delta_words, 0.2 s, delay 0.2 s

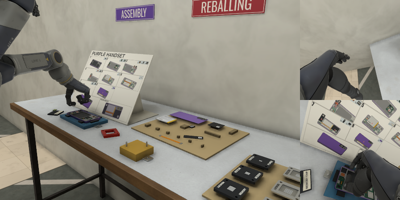R -302 286 980, -11 98 13, 77 0 64, 8, tips 17 31 106, 18 64 108, 7 44 74, -10 40 65, -21 39 59. L -610 -111 1266, 0 100 0, -40 0 -92, 96, tips 15 12 123, 21 -106 124, 4 -106 125, -13 -107 122, -28 -104 102. Base. Camera 335, 0 25 97, 100 -1 0

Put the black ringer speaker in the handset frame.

R right 6 up 4 near 3 cw 1t500499500i500500500m500500500r500500500l500500500 L right 0 tipaway 0 B500500500
